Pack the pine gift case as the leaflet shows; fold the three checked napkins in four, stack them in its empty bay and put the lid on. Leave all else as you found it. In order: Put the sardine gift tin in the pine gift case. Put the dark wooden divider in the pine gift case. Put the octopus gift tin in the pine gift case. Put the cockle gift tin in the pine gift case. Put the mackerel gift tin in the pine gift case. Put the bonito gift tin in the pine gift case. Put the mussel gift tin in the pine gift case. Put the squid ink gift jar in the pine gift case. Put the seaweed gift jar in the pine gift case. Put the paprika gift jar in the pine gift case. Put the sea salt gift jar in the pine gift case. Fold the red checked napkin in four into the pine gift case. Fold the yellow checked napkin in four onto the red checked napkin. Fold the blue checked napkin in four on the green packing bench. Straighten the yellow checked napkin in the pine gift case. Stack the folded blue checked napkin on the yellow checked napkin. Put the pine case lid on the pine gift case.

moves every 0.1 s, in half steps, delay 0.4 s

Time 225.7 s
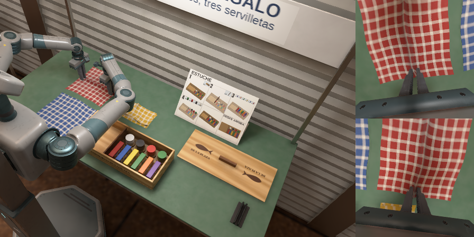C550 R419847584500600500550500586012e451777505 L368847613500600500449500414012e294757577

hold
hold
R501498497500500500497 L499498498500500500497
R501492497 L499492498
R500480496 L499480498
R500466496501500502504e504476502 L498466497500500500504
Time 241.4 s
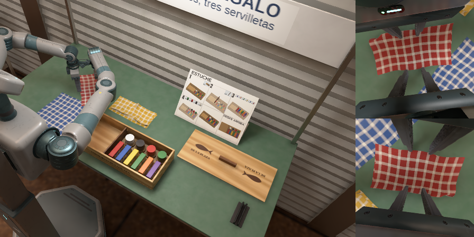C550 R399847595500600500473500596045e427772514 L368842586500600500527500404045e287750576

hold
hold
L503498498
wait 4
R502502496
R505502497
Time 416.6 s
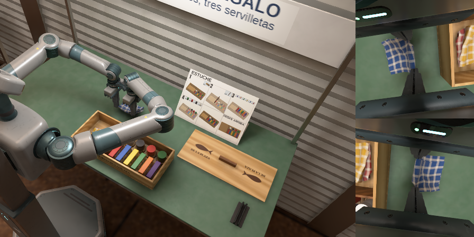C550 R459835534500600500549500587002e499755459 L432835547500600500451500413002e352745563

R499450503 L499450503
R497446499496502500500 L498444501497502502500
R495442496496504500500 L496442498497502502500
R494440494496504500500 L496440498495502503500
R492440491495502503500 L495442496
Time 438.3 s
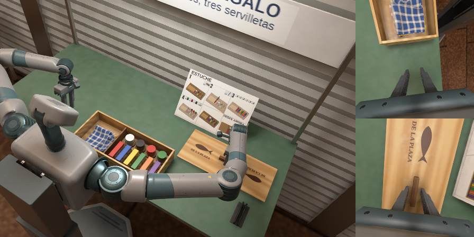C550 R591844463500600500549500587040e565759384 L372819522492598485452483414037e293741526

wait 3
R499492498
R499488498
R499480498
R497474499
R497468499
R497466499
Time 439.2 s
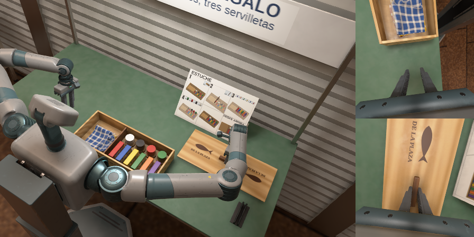C550 R591844463500600500549500587018e565759384 L372819522492599485452483414037e293741526

R497458499
R497452499
R497442499
R497436499
R497430499
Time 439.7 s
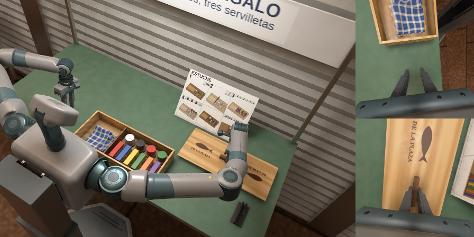C550 R591840463500600500549500587018e565757383 L372819522492598485452483414037e293741526

R497428499e499470505
R497430499
R497436499
R497444499
R497452499
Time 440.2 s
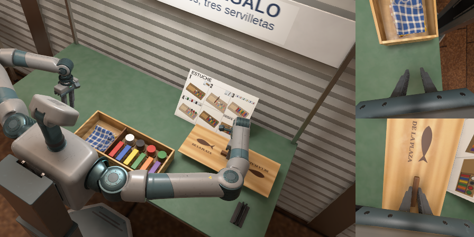C550 R591830463500600500549500587018e565754382 L372819522492598485452483414037e293741526

R497462499
R497470499
hold
hold
hold
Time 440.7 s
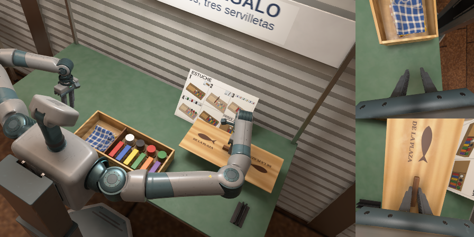C550 R591819463500600500549500587018e564749382 L372819522492598485452483414037e293741526

hold
R492494498
R485492497
R474492499
R465490500
R453490500
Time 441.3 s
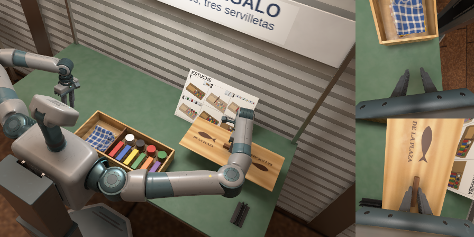C550 R591815463500600500549500587018e564748382 L372819522492598485452483414037e293741526

R443490501
R431490501
R420490503e500496496
R410488502e499490494
R403488501
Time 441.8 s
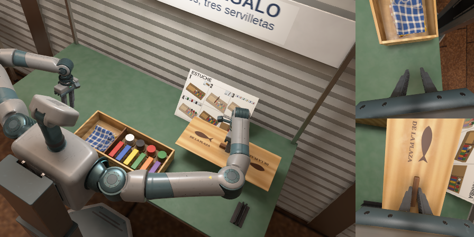C550 R585815463501600500549500587018e564748381 L372819522492598485452483414037e293741526

R399488502
R394488502
R394488505
R394490505
R395490506e499490526
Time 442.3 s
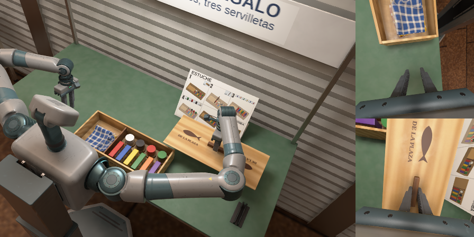C550 R569814464501600500550500587018e564747379 L372819522492598485452483414037e293741526

R395492506e499490533
R396494508e497484539
R396496508
R396496508
R396496508
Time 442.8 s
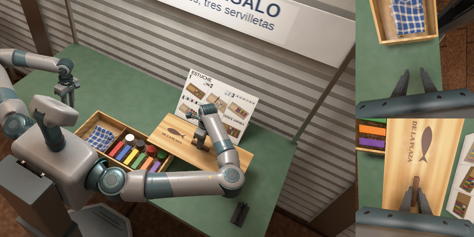C550 R548812465501600500550500587018e564747381 L372819522492598485452483414037e293741526

R397496510
R397496510
R397496510e488486570
R397496510e486482571
R397496510e484484575
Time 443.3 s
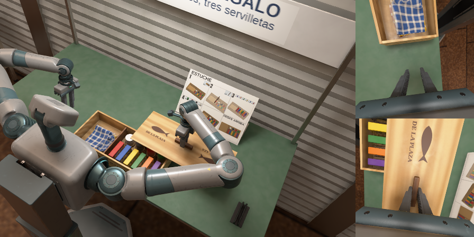C550 R526812467501600500550500587018e563744389 L372819522492598485452483414037e293741526

R397496510e480482579
R397496510e475484584
R397496510e472484586
R397498510e464486593
R396498508e462486592
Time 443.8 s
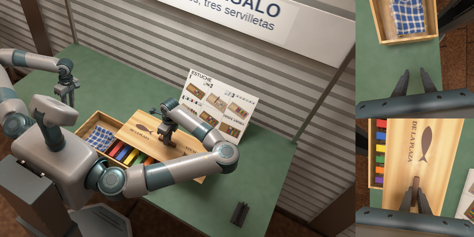C550 R505813469501600500550500587018e561741403 L372819522492598485452483414037e293741526

R396498508e457484593
R397496507e449488595
R398496509e447490594
R400496508e443490592
R406496509e440486584
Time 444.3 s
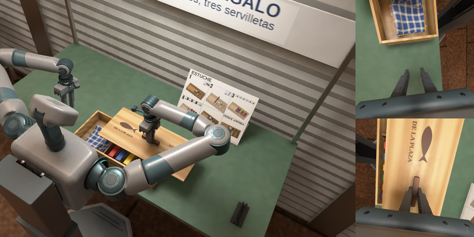C550 R486813471501600500550500587018e554738421 L372819522492598485452483414037e293741526

R412496508e443488576
R422496506e446492567
R433498505e450494557
R448502503
R459506501
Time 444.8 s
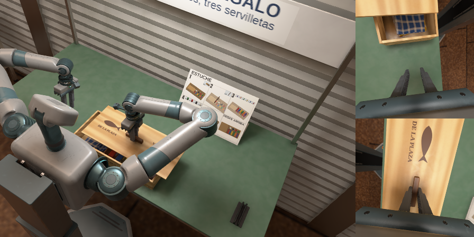C550 R466813473501600500550500587018e543735441 L371819522492598485452483414037e293741526

R472512500
R483518499
R492522498
R498522497
R500520496
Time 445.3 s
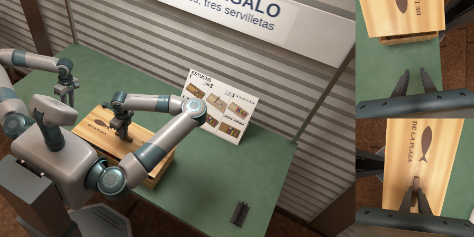C550 R452814475501600500549500587018e532733452 L371819522492598485452483414037e293741526

R500516496
R501508497
R501502497
hold
hold
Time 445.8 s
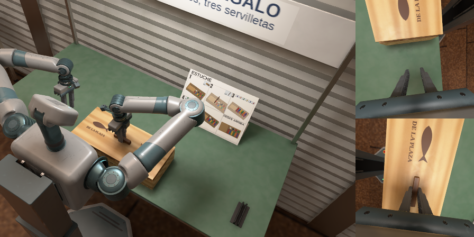C550 R450820475500600500549500587018e531737455 L371819522492598485452483414037e293741526

hold
hold
hold
hold
R502496496
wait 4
R499498498
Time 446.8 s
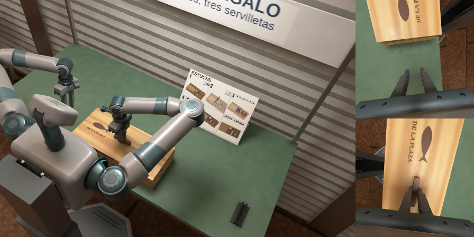C550 R450821475500600500549500587018e531738455 L371819522492598485452483414037e293741526

R499500498
R497504499
R497504499
R497504499
R499504498
R501504497
R501504497
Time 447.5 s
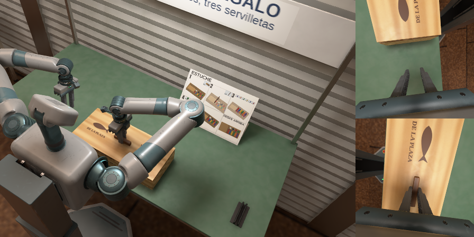C550 R450821475500600500549500587018e531739455 L371819522492598485452483414037e293741526

R501504497
R501504497
R500502496
R500502496
R501502497
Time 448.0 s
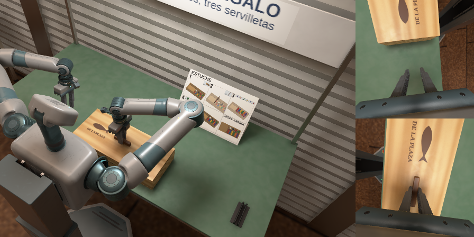C550 R450823475500600500549500587018e530740456 L371819522492598485452483414037e293741526

R501504497
hold
hold
hold
hold
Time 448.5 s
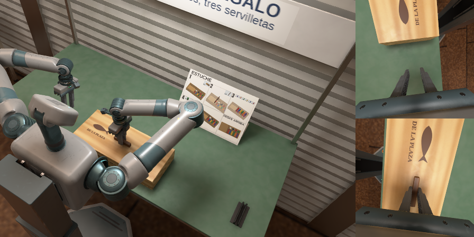C550 R450825475500600500549500587018e530741456 L371819522492598485452483414037e293741526

hold
R501504497
R501508497
R501510497
R501512497
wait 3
R501508497
R501504497
R501500497
R501498497
R501494497
R501492497
R501490497
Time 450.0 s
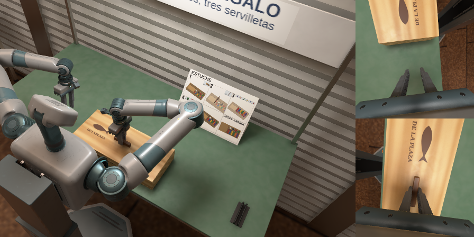C550 R450825475500600500549500587018e530742456 L371819522492599485452483414037e293741526

R501490497
hold
hold
R501494497
hold
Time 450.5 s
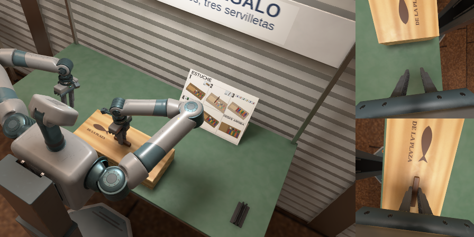C550 R450825475500600500549500587018e530741456 L371819522492598485452483414037e293741526

hold
R501498497
R501500497
R501502497
R501502497
hold
R500500496
hold
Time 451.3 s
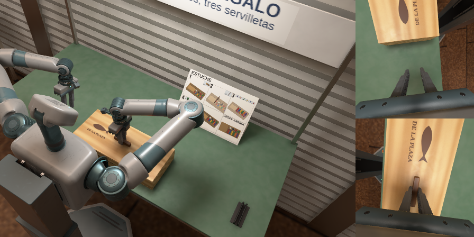C550 R450824475500600500549500587018e530741456 L371819522492598485452483414037e293741526

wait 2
R501498497
R501498497500500500540
R501498497500500500540
R501498497500500500533
hold
R501496497
R501488497
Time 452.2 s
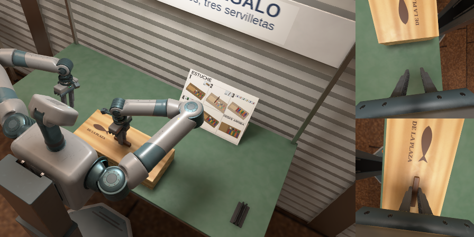C550 R450825475500600500549500587026e531742456 L371819522492598485452483414037e293741526

R501478497
R500460496
R500444496
R502430496e501448483
R508428493500500500520
